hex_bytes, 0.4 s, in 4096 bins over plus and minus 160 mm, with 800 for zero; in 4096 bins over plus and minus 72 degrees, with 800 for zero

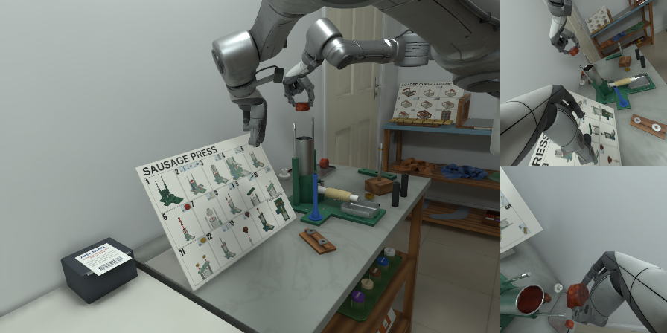R 159 125 1072, 24 90 35, -81 -1 59, 27, tips 13 19 134, 17 77 135, 7 48 68, -11 46 60. L 9 180 768, 0 100 0, -21 0 -98, 20, tips 16 -25 122, 17 -76 123, 7 -47 80, -11 -43 71. Base. Camera 1202, -2 30 96, 100 7 0

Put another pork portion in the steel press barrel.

96B70F7B48227FC837E237F47FB802800800800800800800800800800800800800800800800D03800800800800800800800800800800800800800800800
